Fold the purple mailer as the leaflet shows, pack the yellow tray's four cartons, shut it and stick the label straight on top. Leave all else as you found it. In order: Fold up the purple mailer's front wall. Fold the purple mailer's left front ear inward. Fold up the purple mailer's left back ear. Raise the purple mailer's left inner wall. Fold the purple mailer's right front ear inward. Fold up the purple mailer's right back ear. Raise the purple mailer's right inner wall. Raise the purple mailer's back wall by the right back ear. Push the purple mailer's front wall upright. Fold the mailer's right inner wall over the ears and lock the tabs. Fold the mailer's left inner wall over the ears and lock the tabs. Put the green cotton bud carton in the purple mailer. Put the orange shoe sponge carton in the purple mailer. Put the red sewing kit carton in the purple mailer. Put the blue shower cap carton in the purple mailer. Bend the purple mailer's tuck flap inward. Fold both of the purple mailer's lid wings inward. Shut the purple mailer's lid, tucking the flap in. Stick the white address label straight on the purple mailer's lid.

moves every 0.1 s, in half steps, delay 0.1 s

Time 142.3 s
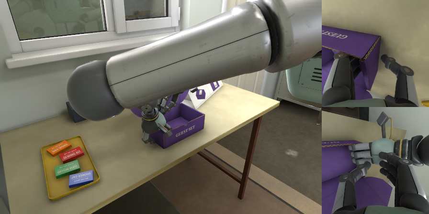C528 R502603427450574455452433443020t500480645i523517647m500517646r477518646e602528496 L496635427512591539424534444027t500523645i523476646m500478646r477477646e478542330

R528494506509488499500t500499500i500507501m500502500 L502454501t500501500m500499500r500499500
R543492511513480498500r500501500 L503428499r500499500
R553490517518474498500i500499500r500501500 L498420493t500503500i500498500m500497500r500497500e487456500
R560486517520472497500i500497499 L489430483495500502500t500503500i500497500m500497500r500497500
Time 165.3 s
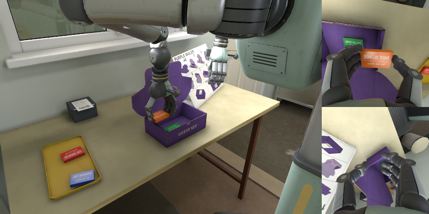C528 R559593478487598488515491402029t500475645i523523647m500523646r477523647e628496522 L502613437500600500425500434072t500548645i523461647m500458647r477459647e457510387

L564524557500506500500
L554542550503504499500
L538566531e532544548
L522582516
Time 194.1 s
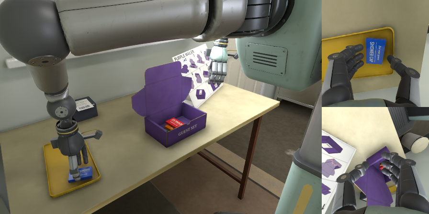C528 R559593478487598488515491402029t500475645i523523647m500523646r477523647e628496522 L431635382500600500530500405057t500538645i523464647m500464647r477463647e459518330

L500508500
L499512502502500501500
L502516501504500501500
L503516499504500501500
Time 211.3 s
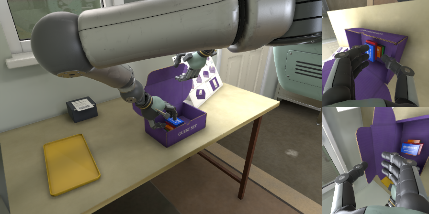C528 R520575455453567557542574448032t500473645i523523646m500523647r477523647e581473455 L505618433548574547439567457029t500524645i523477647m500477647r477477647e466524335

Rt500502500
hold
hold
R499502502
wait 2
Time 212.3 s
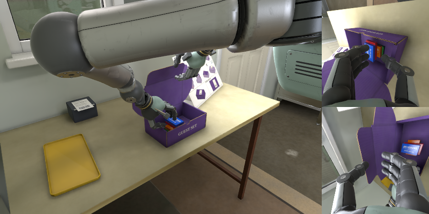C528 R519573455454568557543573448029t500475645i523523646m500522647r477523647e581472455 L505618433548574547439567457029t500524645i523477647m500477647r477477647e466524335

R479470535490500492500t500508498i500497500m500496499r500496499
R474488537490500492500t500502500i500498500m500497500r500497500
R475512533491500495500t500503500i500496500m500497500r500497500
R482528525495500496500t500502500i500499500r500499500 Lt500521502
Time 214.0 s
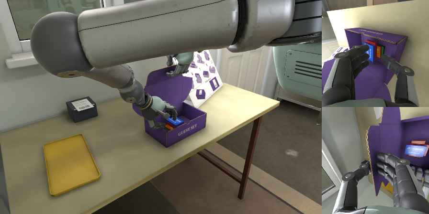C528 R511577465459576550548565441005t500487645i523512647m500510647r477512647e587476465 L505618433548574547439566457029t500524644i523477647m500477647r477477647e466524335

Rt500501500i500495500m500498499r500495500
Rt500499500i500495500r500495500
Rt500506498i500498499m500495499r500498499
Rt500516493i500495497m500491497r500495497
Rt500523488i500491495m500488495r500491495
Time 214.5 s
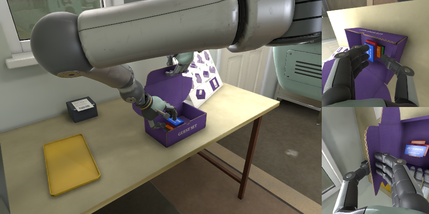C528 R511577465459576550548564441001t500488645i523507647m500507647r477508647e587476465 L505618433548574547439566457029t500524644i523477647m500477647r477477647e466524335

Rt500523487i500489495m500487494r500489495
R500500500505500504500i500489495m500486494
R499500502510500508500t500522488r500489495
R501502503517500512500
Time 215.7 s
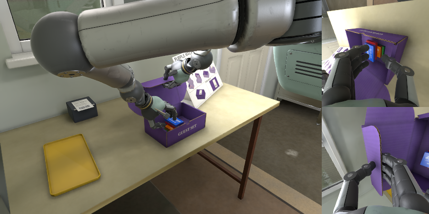C528 R506591471448557564536582456000t500493643i523508647m500507648r477508647e578496465 L505618433548574547439566457029t500524645i523477647m500477647r477477647e466524335

Rt500518491i500487493m500484491r500487493
hold
hold
R506508496t500509496i500493497m500491496r500493497 Lt500521503
R509506493t500499500i500501500m500501500r500501500
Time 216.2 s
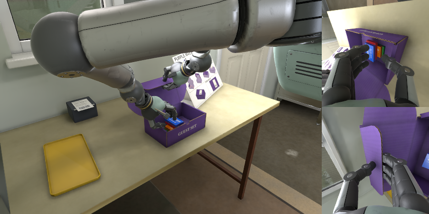C528 R505592472447555564535583457000t500493643i523508647m500507648r477508647e579500466 L505618433548574547439567457029t500524645i523477647m500477647r477477647e466524335

R510500489
R511492487
R511486487499498497500
R512484485t500499501i500501500m500500499r500501500
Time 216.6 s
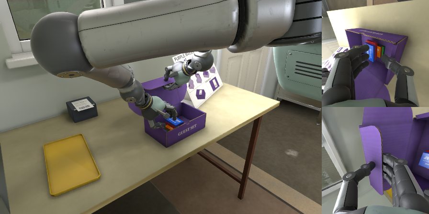C528 R507591470447557564536583456001t500491643i523510648m500509648r477510647e579499466 L505618433548574547439566457029t500524645i523477647m500477647r477477647e466524335

R518476479496500499500t500496501i500505500m500504500r500505500 Lt500521502
R525468467495500496500t500489501i500509499m500511499r500508499e500458487
R534454455492500493500t500483501i500511499m500513499r500510499e496422464
R541444447488500491500t500483501i500510499m500511499r500510499e503398452
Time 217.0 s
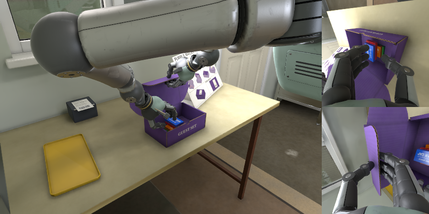C528 R511586465448558562537581455008t500487644i523514647m500513648r477514647e579493465 L505618433548574547439566457029t500524644i523477647m500477647r477477647e466524335

R538452454488500491500t500491501i500506500m500506500e512410462
R529466468490500492500t500498500r500503500e514444480
R514484486
R504496499t500502500
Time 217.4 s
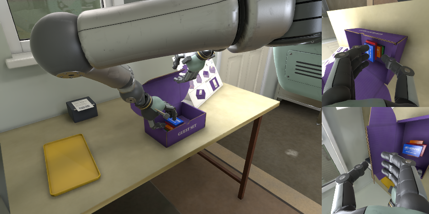C528 R519576456451566557542575450031t500474645i523522647m500523647r477523646e581475457 L505618433548574547439567457029t500524644i523477647m500477647r477477647e466524335

hold
Lt500521503
R502500501 L498516493
R511502506494500500500 L500504494
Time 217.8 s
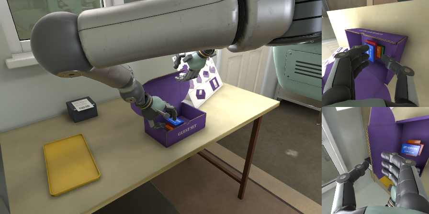C528 R519576455452567557543575449030t500475645i523523647m500523647r477523646e581475457 L505618433548574547439566457029t500524644i523477647m500477647r477477647e466524335

R522504515487500502500 L500488494
R538506524477498504500 L501462496
R554508533469498508500 L501438496500502500500t500510501
R564508536465498509500 L496434494505506504500t500492499
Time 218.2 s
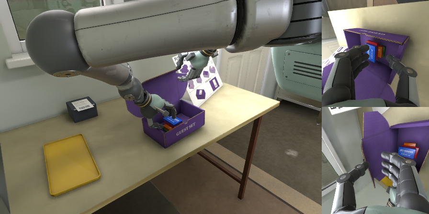C528 R523577458451571550542570442029t500476645i523523647m500523647r477523646e589474467 L504615433548574547440566456045t500540647i523477647m500477647r477477647e466523333

R564508536465498509500m500499500r500501500 L486448486510512508500t500485498
R560510535465498509500r500500501e654536586 L470468478516518510500t500484498
R559512536465498509500e664546570 L456484473520522514500t500497498
R559512536465496509500r500499500e667552550 L453494470522524516500t500499499
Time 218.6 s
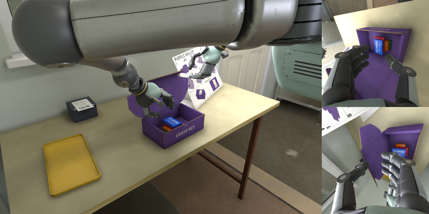C528 R536579466446579529539554426029t500476645i523523647m500523647r477523646e619479488 L500603430548574548433566466036t500531646i523477647m500477647r477477647e466518326

R557514536465496509500e657558532 L455496471521524518500t500497499
R545514540465498509500e631558516 L455494471521524518500i500501499m500501499r500501499
R530520545463498508500e600552505 L455492473524524517500t500490498i500505499m500505499r500505499
R507524550465498509500e563544502 L454494475522524516500t500498500i500501500m500501500r500500499
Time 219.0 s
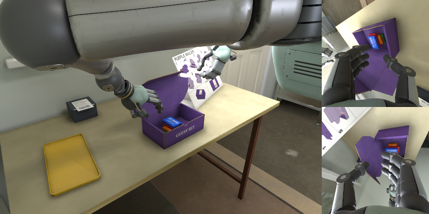C528 R547582474441580507538535414029t500476645i523523647m500522647r477522647e653491496 L489602424547572551420559490033t500528645i523477647m500477647r477477647e468516318

R490530556464498510500e526544503 L453494478521524518500t500498500i500501500m500501500r500501500
R481532559465498509500e502542507 L459492496523524519500i500498501m500498501r500498501
R479532558465498509500e488542509 L465490515524524517500m500498500
R479530556465498509500 L469488531522524516500
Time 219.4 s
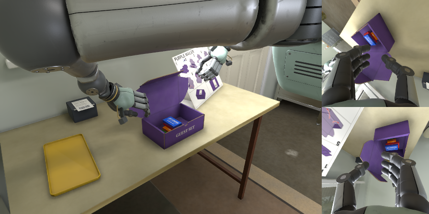C528 R545588485436575484538513408029t500476645i523523647m500522647r477522647e661500497 L479600420547569555413547515027t500524645i523479646m500479646r477479646e469516314

R483528551467498509500 L472486541521524518500
R486520538474498507500 L475484544523524519500e490490545
R493514525483498505500 L475484546523524519500t500501500
R496506511493500502500 L473484544521524518500t500500501
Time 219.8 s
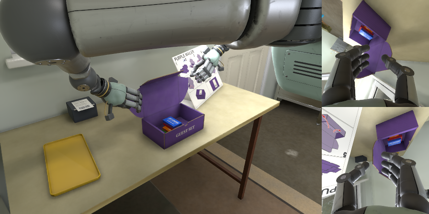C528 R540594496432565466539493408029t500476645i523523647m500522647r477522647e656509498 L473598428548566557413531538029t500524645i523478647m500478646r477478647e467515322

L477486540520522516500
L481488534517518512500t500499500
L488492521511512510500
L495494509
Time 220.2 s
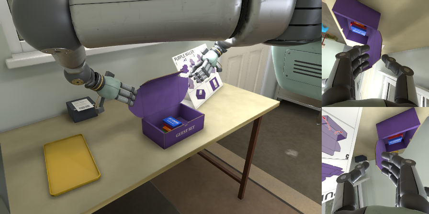C528 R540595498432564464539490409029t500476645i523523647m500522647r477522647e654510499 L467595437550564559418514555029t500524645i523478647m500478646r477478647e466514331

L499496502502500501500
hold
L503500499
hold
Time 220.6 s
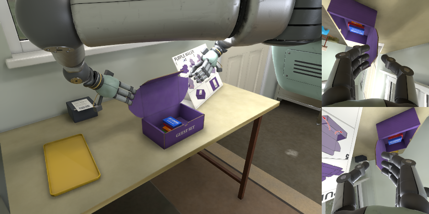C528 R540595498432564464539490409029t500476645i523523647m500522647r477522647e654510499 L466595439550563559419511557028t500523645i523478647m500478646r477478647e465514332

hold
hold
R503498497 L504498499
hold
hold
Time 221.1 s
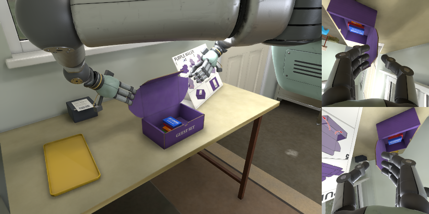C528 R540595497432564464539490409029t500476645i523523647m500522647r477522647e655510499 L466595439550563559419511557028t500523645i523478647m500478646r477478647e465514332

hold
R496502494t500502500i500498500m500498500r500498500 L506504500t500498500i500503500m500503500r500503500
R487506484499498502500t500505499i500497499m500497499 L509510503502500501500t500495499i500503499m500502500r500503499
R473512475t500501500i500499500m500498500r500499500 L514516507t500499500i500502500m500501500r500502500
R462518469502498501500t500503500i500496500m500496500r500496500 L520520509501500503500t500497500i500504500m500503500r500504500
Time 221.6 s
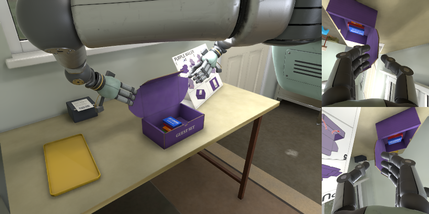C528 R538596496432563463540490409026t500477645i523521646m500521647r477521646e653511499 L467596439550563560419510557025t500522645i523480647m500479646r477479647e465515333

R462522469502498501500t500504500i500496500m500496500r500495500 L519522511t500497500m500504500r500504500
R469520474i500496500r500496500 L519520513m500504500
R481516482 L516514510500498500500t500494498i500504499m500503499r500503499
R488510491t500510496i500495498m500494498r500495498 L511506506t500500501i500501500m500501500r500501500
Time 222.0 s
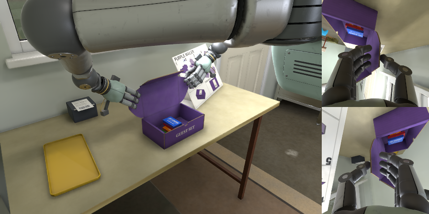C528 R530600490432563463541491409018t500481644i523518646m500517646r477517647e646515499 L471601442549563560419509557019t500519644i523483647m500482646r477483647e465517335

Rt500501500i500499500m500499500r500499500 Lt500497499i500502499m500501499r500502499
Rt500505498i500497499m500497499r500497499 Lt500491497i500505498m500505499r500505498
Rt500509497i500495499m500495499r500495499 Lt500500501i500499500m500499500r500499500
Rt500513495i500492498m500493498r500492498 L502498501t500496499i500502500m500502500r500502500
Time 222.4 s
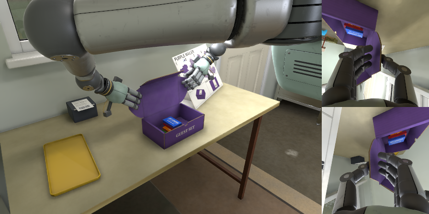C528 R528602489432563463541491409011t500485643i523515646m500514646r477514646e644516499 L472602443549563560418509557013t500515644i523486646m500485646r477486646e465518335

Rt500517492i500490497m500490497r500490497 Lt500503502i500498501m500499501r500498501
Ri500492497m500492497r500489496 L503498499t500499501i500503501m500503501r500503501
Rt500514493i500493497m500490496r500487495 Lt500498501i500503501m500503501r500503501
Rt500514493 Lt500496500i500504500m500504500r500504500
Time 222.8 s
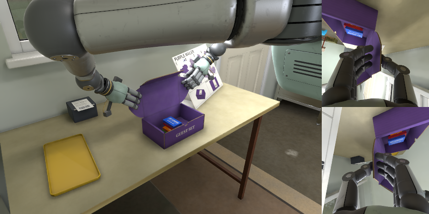C528 R528602489432563463541491409000t500493641i523508644m500509645r477511645e644516499 L472602443549563560418509557011t500514644i523486646m500485646r477486646e465518335

Ri500493498 Lt500498500i500505500m500505500r500505500
Rt500515493 Lt500501500i500505500m500505500r500505500
Li500505500m500505500r500500501
Ri500493497m500490496 Li500504500m500505500r500499500
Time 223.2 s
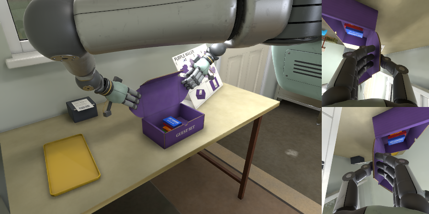C528 R528602489432563463541491409000t500492641i523507644m500509645r477510645e644516499 L472602443549563560418509557004t500513645i523492647m500491647r477490647e465518335

Lt500493497i500503498m500503498r500504498
Lt500484493i500507497m500506497r500510496
Lt500476488i500510494m500510494r500514494
R503498497500502500500 L503498499500498500500t500478488i500510495m500511494r500514494
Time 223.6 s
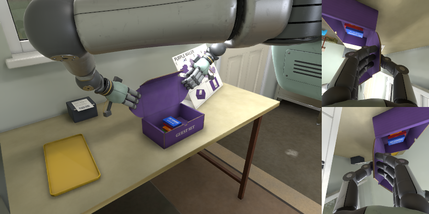C528 R528602489432563463541491409000t500493642i523507644m500509645r477510645e644516499 L472602443549563560418509557000t500511644i523496646m500494646r477491646e465518335

R503498497500508500500 L503498497500492500500m500512494
R504498495503518499500 L506498496499482502500i500510495
R507498492503528499500 L509498493499472504500
R508498490503534499500e522498499 L512498491499466504500m500511495
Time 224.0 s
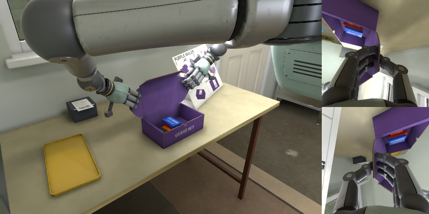C528 R528602488430564468535491407000t500493642i523507644m500509645r477510645e646516499 L472602443545564563415509551000t500510644i523496645m500494645r477492646e466518332

R508498490503536497500t500516492i500492497m500489496r500487495e515502499 L509498493499464504500
R508498490503536499500e515506499 L509498493499464504500
R509500486503536499500 L512498490499464504500
R511500483504536499500t500517491r500485494 L517500487501464504500
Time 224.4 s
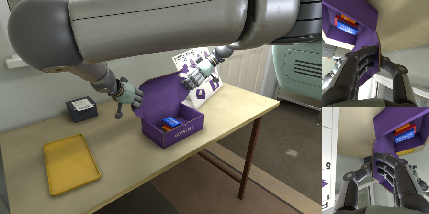C528 R529601486425565488510493401000t500492642i523506644m500508645r477511646e651516499 L474602442525565571404507527000t500510644i523497645m500494646r477491647e467519323

R511500476506536502500 L523500485504464506500
R511502474508532503500 L525500484506468507500e506504479
R511502470509528505500 L529502485506470507500e503504486
R507502469509524505500 L532502488506474507500
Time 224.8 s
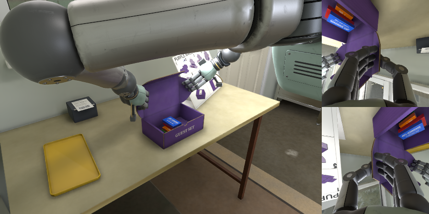C528 R531601482424564510485497401000t500492642i523506644m500508645r477511646e651519499 L478602439504564577400503502000t500510644i523497645m500494646r477491647e469520316

R504504465507522505500 L535502491507480505500
R499504463506518507500 L538502495507484505500
R496506464506512507500 L540504500507488505500
R491506465504508506500i500490495r500490495 L540504506507492505500t500480489i500513494r500510495
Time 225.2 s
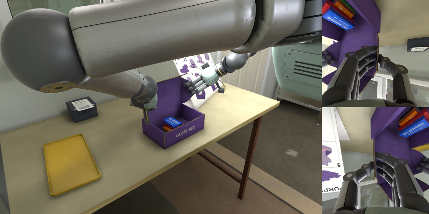C528 R532602476425560526468501405000t500492642i523508645m500508645r477507645e648525498 L484602437488561579401499485000t500510643i523495646m500495645r477494646e469523315

R486504467504508506500i500487494r500493496e459520496 L537502509507494505500i500516492r500508496
R484504469506506507500i500485493r500495497 L537504509509496505500
R488508470509502505500i500482492r500497499 L535506509509496505500i500520489r500503498
R491508473507502505500i500480490r500499500 L531506507506498507500i500522488r500501499
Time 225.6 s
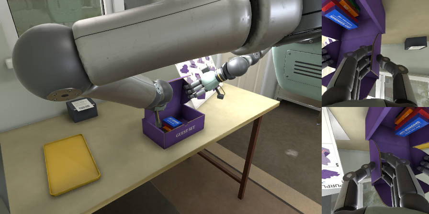C528 R531603470424556534461503408000t500492642i523513647m500508646r477502643e641530497 L489604437480556580403497477000t500510643i523490648m500495646r477499644e469528318

R491506478505500504500i500478490r500501501 L526504510504502506500i500523488m500510495r500500501
R490504481t500516492i500479490m500491496r500496498 L522502510503504503500
Lt500479490m500508496r500505497
L518500509
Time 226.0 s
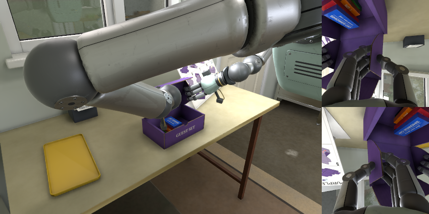C528 R530604468424552539456505410000t500491642i523514648m500507645r477502643e636532496 L491604437474552581404495473000t500511643i523489648m500495646r477499644e470532321

hold
Rt500518492i500478489m500492496r500499500 Li500524487r500503499
R495504485503494499500t500516493i500479490m500493497 L519502507t500481491i500520490m500507497r500502499
R495508483504494501500t500515494m500494497r500501500e491514495 L519504505501508503500t500482492m500506497r500501500
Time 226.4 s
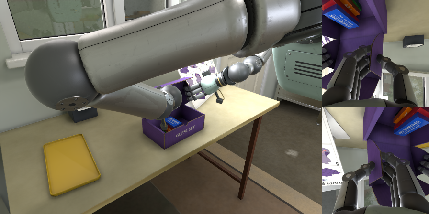C528 R530604468424552540456505410000t500491642i523514648m500507646r477500643e635532496 L492604437474552581404495472000t500511643i523489648m500495646r477501643e470532321

R497512478506492502500t500514494i500480490e484522492 L523508502504508506500t500483493
R501518473509492503500t500515493i500486494r500500499e466526488 L524514498507508509500i500522488m500505498
R504522472512494507500e451534482 L525518496509510510500t500484493i500523488
R506526472512494507500e448544474 L524522494511508510500i500521489r500500499
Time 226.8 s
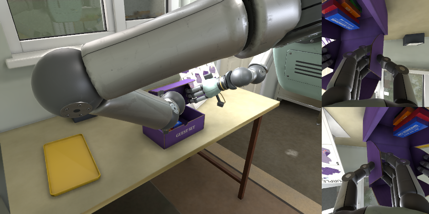C528 R532606466422547542456507410000t500490642i523515648m500507646r477501642e631536495 L493606435472547584404493473000t500511643i523489648m500495646r477501643e470535321

R508530473514494507500e457552472 L524526492510508512500t500484494
R509530476514492507500e471556468 L524526494510508512500t500485494i500524487
R511528481514492507500t500514495i500486494r500501501e493554474 L517524494510508512500r500500501
R512524485513492505500e509544480 L513522494509508512500
